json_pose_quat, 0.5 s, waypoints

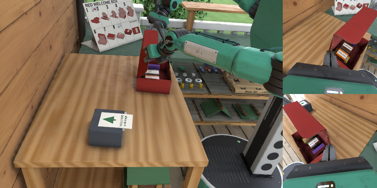R 658 -196 190, 48 57 -67, 81 -58 8, 2. L 672 113 187, 43 -60 -68, -85 -51 -8, 2. Base. Camera 734 1011 605, -5 -83 -55, -100 0 8
{"right": {"position": [0.658, -0.196, 0.190], "rotation": [0.149, -0.806, -0.433, -0.376], "gripper": 0.002}, "left": {"position": [0.672, 0.113, 0.187], "rotation": [0.163, 0.789, -0.465, 0.367], "gripper": 0.002}, "base": [0.000, 0.000, 0.000]}

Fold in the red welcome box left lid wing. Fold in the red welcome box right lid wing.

{"right": {"position": [0.643, -0.185, 0.184], "rotation": [0.113, -0.835, -0.351, -0.408], "gripper": 0.000}, "left": {"position": [0.659, 0.104, 0.182], "rotation": [0.125, 0.825, -0.379, 0.401], "gripper": 0.000}}
